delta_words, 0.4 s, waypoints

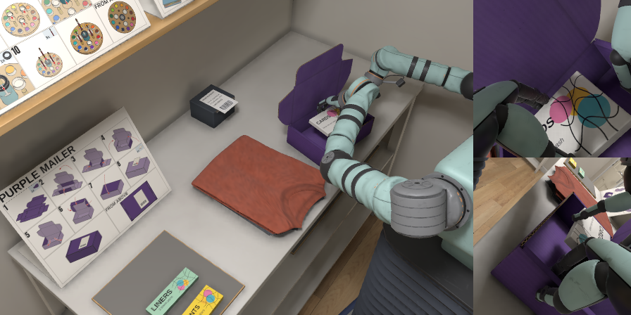R 421 1085 1242, 1 100 0, -76 1 -64, 3, tips 12 31 104, 17 46 105, 4 47 105. L 313 1051 1183, 0 100 0, 64 0 -77, 81, tips 13 7 104, 18 -86 105, 3 -86 106. Base. Camera 1140, 0 72 69, 100 0 0

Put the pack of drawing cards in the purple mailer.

R right 0 tipaway 0 close 3t508537477i500475486m500489494 L down 55 tipaway 0 close 15t502458499i499530502m501511501 B500500500
